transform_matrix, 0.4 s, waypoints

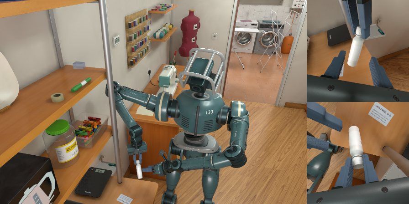R 280 -311 194, 7 4 -100, 53 -85 0, 21. L 308 -243 182, -15 -87 -47, -85 35 -39, 50. Camera 1233 44 1151, -85 -23 -48, -26 96 0
right matrix: 0.842 0.534 0.068 0.280 0.533 -0.845 0.044 -0.311 0.081 -0.001 -0.997 0.194; gripper: 0.021
left matrix: -0.503 -0.852 -0.146 0.308 -0.344 0.353 -0.870 -0.243 0.793 -0.387 -0.470 0.182; gripper: 0.050

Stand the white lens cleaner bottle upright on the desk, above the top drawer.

right matrix: 0.842 0.535 0.068 0.280 0.533 -0.845 0.044 -0.311 0.081 -0.001 -0.997 0.194; gripper: 0.017
left matrix: -0.501 -0.853 -0.146 0.305 -0.344 0.351 -0.871 -0.302 0.794 -0.386 -0.469 0.146
